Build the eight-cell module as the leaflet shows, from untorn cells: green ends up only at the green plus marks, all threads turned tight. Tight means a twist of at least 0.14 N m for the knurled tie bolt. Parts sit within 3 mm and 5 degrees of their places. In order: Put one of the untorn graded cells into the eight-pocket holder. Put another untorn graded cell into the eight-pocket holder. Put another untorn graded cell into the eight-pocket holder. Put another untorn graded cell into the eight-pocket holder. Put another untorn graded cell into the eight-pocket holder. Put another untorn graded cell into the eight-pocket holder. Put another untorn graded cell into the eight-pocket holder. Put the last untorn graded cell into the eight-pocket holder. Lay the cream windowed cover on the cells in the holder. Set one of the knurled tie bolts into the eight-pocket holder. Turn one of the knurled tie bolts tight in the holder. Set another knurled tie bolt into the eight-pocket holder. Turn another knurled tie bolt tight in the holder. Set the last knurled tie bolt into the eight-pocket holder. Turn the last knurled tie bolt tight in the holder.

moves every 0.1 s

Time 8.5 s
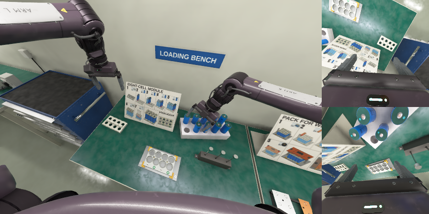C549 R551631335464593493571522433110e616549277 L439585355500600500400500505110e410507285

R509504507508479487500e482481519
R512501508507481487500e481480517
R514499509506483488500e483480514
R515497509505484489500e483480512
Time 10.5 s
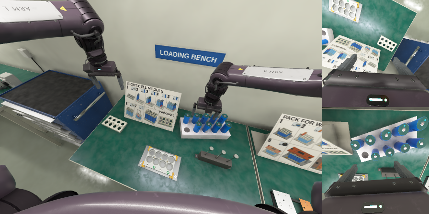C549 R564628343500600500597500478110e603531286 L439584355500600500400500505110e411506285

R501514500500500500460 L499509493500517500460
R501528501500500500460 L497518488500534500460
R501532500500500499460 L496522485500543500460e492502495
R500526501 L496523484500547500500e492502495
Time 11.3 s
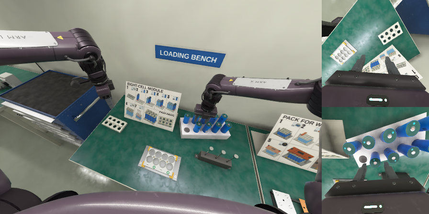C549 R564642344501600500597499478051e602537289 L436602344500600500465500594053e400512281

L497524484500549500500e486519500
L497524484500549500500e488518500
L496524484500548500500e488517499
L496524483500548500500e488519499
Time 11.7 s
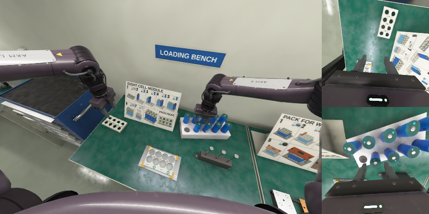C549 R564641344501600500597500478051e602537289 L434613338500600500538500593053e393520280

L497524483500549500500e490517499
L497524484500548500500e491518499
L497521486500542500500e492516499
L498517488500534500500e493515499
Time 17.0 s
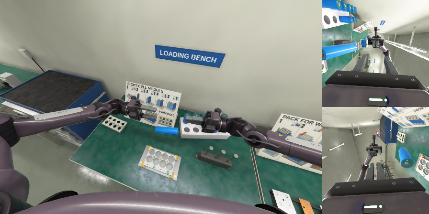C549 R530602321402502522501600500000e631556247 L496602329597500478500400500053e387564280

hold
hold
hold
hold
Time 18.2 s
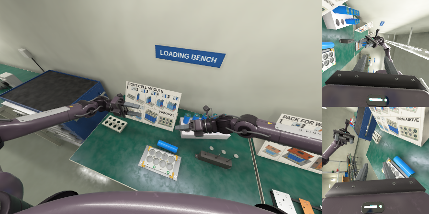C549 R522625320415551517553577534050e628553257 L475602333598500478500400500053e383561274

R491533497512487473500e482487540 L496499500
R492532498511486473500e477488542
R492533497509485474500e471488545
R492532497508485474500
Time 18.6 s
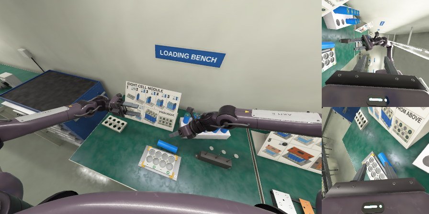C549 R518640320439578510568545558052e618548274 L474602333597500478500400500053e382561274

R491531497508484474500
R492531496506482474500
R492530496502481475500
R492529497500480476500
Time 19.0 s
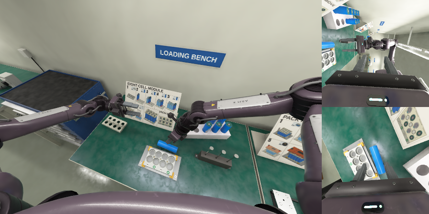C549 R515653319471596503559515579052e597544294 L474602333597500478500400500053e382561274

R493528497500480477500
R495525497501482479500
R496520497501485483500
R498510497500492490500
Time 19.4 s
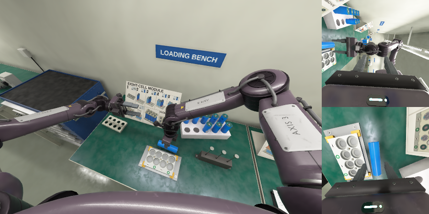C549 R513663318499600500540500592052e571545303 L475602333597499478499400500053e383561273

hold
R502499499
hold
hold
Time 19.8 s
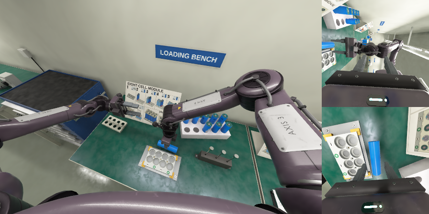C549 R513664318500600500540500592052e568546304 L475602333597500478500400500053e382561274

hold
hold
hold
hold
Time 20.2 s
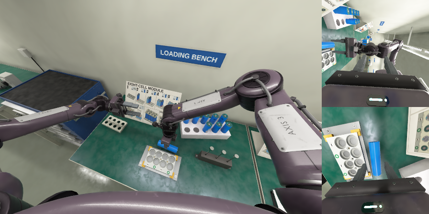C549 R513664318500600500540500592052e568546304 L475602333597500478499400500053e383561274

hold
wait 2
R502500499 L502499499
hold
hold
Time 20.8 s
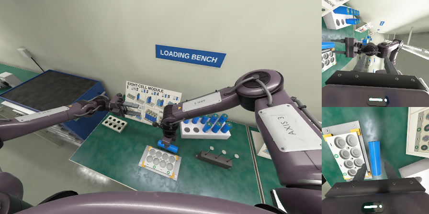C549 R513664318500600500540500592052e568546304 L475602333597500478499400500053e383561274

hold
R502512498
R502524498500500499500
R502527499
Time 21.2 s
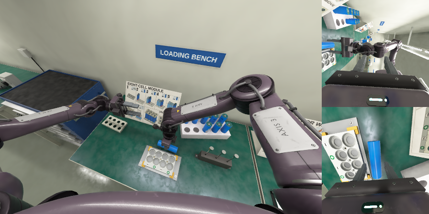C549 R513671318501600499540500592052e566550304 L475602333597500478500400500053e383561274

R501524500e498524499
R501522499e502528498
R502520498e502527497
R502512499
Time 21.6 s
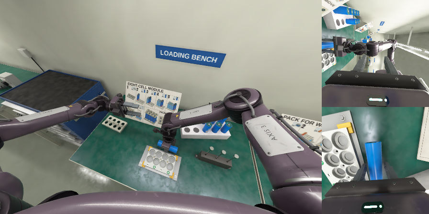C549 R513681318501600499540500592052e567561303 L475602333597500478500400500053e383561274

R501503499
hold
hold
hold
hold
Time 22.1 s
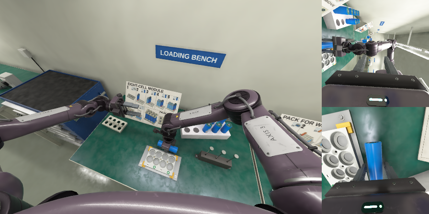C549 R513681318501600500540500592052e567562303 L475602333597500478499400500053e383561274

R502499499500500500460
R501499499500500500460
R501499499500500500460
hold
hold
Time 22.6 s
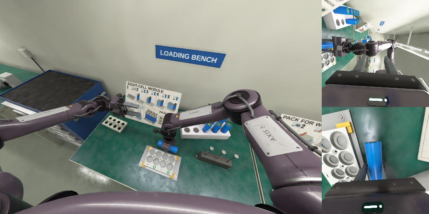C549 R513681318501600500540500592040e567562303 L475602333597500478499400500053e383561274

R501500499500500500460
hold
hold
R501490499e506501499
R501473499e514494499
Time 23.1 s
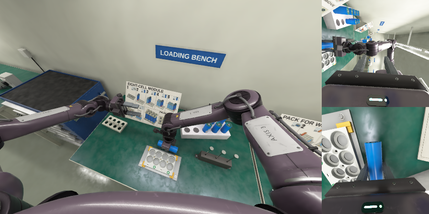C549 R514680318501600499540500592039e568562303 L475602333597500478499400500053e383561274

R500456499
R501448499500499500500
R502444500500498500500
R504444502500497500500
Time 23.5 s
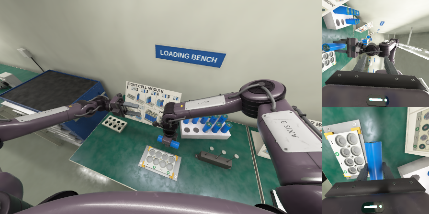C549 R514659318501600500538500592039e575551303 L475602333597500478499400500053e383561274

R506445503500496500500e511462495
R508446504500496500500e511461493
R508446504500495500500e510467492 L509499497
R508446504500495500500e510469490 L522500493
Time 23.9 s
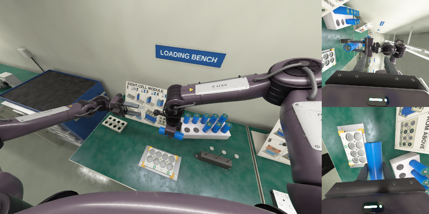C549 R516635320501600500532500595039e580535300 L476602333597500478499400500053e383561274

R508446503500495501500e509469488 L533500490
R507445504500494501500e506463485 L539499490
R507450504500495500500e501461484 L538499490
R506457503500496500500e500468485 L532500491
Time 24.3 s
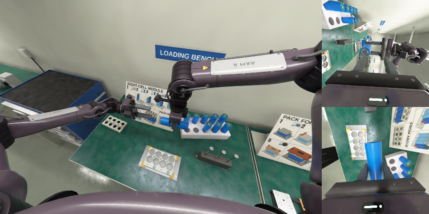C549 R519613322500600500525500597039e583519293 L491602330597500477500400500053e386563278

R504470501e500481490 L521500494
R502485500500499500500 L509500497
R501496500
hold
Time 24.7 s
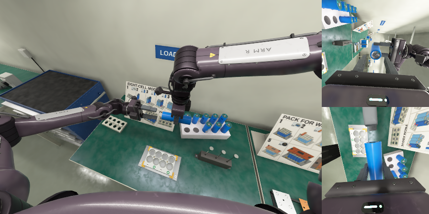C549 R520605323500600500522500598039e584514290 L497603328597500478500400500053e387564280

hold
hold
hold
hold
hold
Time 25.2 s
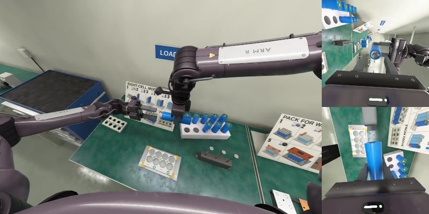C549 R520605323500600500522500598039e584514290 L496603328597500478500400500053e387564280

L515499497500500501500
L528499494
L532499493500499501500
L528499494
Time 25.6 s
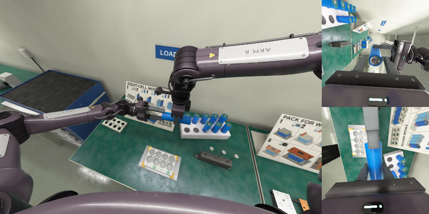C549 R520605323500600500522500597039e584514290 L507603327598501478501400500053e390565283

L517499496
L505499498501500501500
hold
hold
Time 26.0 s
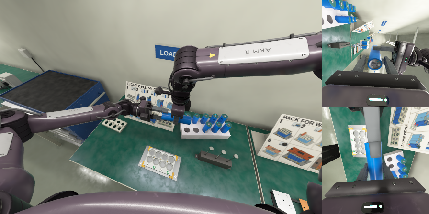C549 R520605323500600500522500597039e584514290 L510602326598502478502400499053e392565285

hold
hold
L501500498500500500460
L501500498500500500460
L501499498500500500460
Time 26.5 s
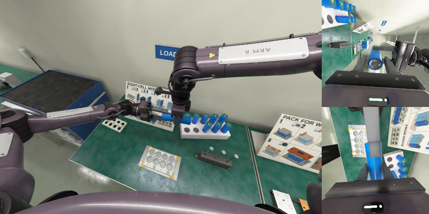C549 R520605323500600500522500597039e584514290 L510603326598502478501400500053e392565285

hold
hold
L501499499500500500460
L501499499500500500490
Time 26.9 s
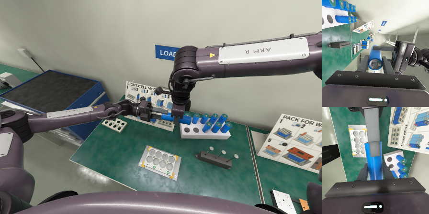C549 R520605323500600500522500597039e584514290 L510602326598501478501400500039e392565285

L501499499500500500490
L501499499500500500490
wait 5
R501500498500500500513
hold
R501499498
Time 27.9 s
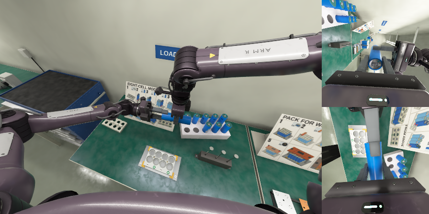C549 R520606323500600500523500597039e584515290 L510603326598502478502400500039e392565285

hold
hold
L500498498
R501489499e497490495
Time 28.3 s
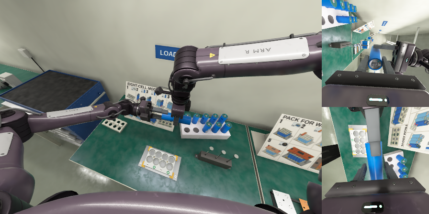C549 R520605323500600500522500597052e584514290 L510603326598502478502400500039e392565285

R501471499e495477487 L501498498
R503462501e495473483
R506464505e494475483
R512485513e496489492 L495501497502501501500
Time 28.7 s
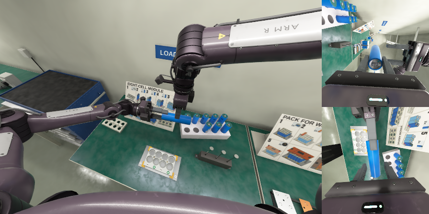C549 R521591325500600500523500597052e583504283 L510603326598502478502400499039e392565285

R517516522e499509508 L485507496505504506500e498485501
R521537527e502523518 L483513493508507512500
R522543529 L490518488512510517500
R522543528 L496521482515513520500
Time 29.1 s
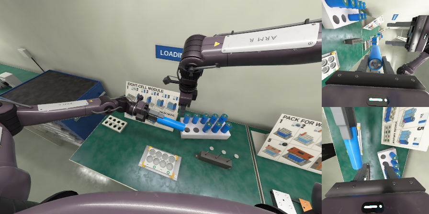C549 R528601334500600499523501597052e583510288 L504607324594519472516402489039e392555287

R522541526 L497521480516514521500
R522540525 L496520481515513521500
R521541526e499533516 L495520481515513521500
R521542527e499538516 L494520484515513522500
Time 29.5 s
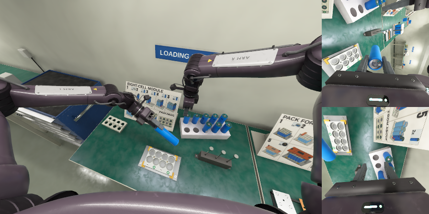C549 R538622349500600499522501597052e582522295 L502619315571560463544421457039e399539293

R522542527501500500500e496541515 L494519486515513522500e528476515
R520538526e494539513 L494518486515513521500
R517533521e490534511 L493518485515513521500
R511522514e491523507 L492518485515513521500
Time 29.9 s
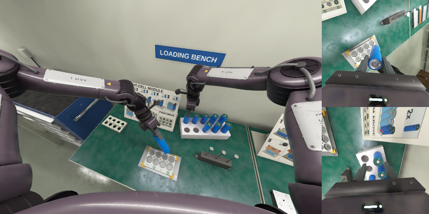C549 R547639360500600499522501597052e580537299 L498628309538587470555452432039e412528298

R504509505 L492517485515513521500
L491517485515513522500
R500499497 L490519484515513522500
L486521484512511518500
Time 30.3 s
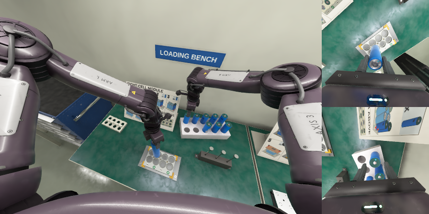C549 R548642362500600500522500597052e580540300 L495636305506599486551485415039e435520303

L481521485507506510500
L482516489503503505500
L489507494
hold
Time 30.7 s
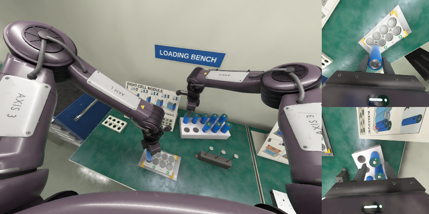C549 R548642362500600500522500597052e579540300 L488644299491599496544501410039e442522304

hold
hold
hold
hold
